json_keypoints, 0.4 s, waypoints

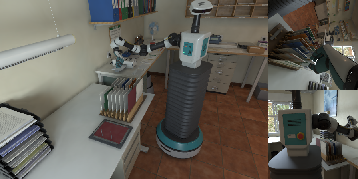R 498 -462 344, 56 11 -82, -20 98 0, 13, tips 15 33 124, 21 61 126, 4 61 126, -12 62 122, -28 64 109. Base. Camera 1277 608 864, -58 -64 -51, -72 69 -4
{"arm": {"points": [431.0, -475.2, 442.3, 501.5, -478.0, 343.8, 495.0, -445.5, 343.8], "thumb": [15.4, 32.9, 124.4], "index": [20.9, 61.5, 125.6], "middle": [4.1, 60.8, 125.6], "ring": [-12.4, 61.8, 121.8], "little": [-27.8, 63.7, 109.1]}, "base": [0.0, 0.0, 0.000]}

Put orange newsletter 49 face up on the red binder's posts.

{"arm": {"points": [429.5, -475.5, 442.8, 500.2, -478.3, 344.4, 493.7, -445.8, 344.4], "thumb": [15.3, 33.0, 124.4], "index": [20.9, 61.3, 125.2], "little": [-27.7, 63.6, 109.1]}, "base": [25.2, -6.7, 0.154]}
